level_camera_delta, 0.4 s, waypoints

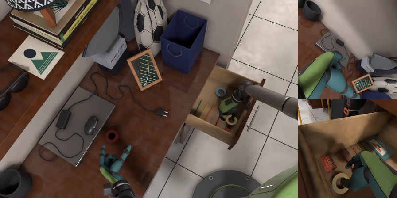R 296 1391 460, 19 92 -33, -98 17 -11, 16, tips 15 25 124, 15 69 125, 6 43 74, -10 40 66, -21 39 60. L -209 911 203, 20 19 96, 91 -40 -11, 72, tips 15 12 123, 15 -106 124, 6 -43 74, -10 -40 66, -22 -39 59. Camera 1447, -9 92 39, 100 10 0

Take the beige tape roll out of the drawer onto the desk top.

R504537500500500500500t500500500i499500500m500500499r500500500l500500501 L500500500500500500499t500500500i500500500m500500500r500500500l500500500
